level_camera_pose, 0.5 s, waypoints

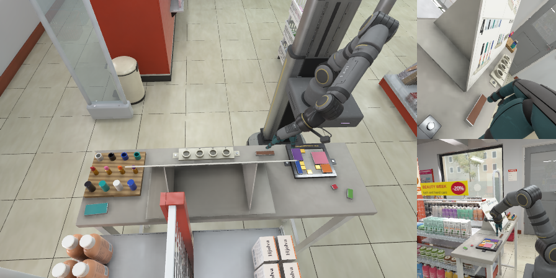R 267 718 495, 0 100 0, -100 0 -4, 57, tips 12 -8 104, 13 86 105, 6 37 62. Base. Camera 1631, 1 81 59, 100 -1 0
R567680374500600500400500496057t500500500i500500500m500500500 B500500500

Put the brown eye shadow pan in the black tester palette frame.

R554685374500600500400500496057t500499500
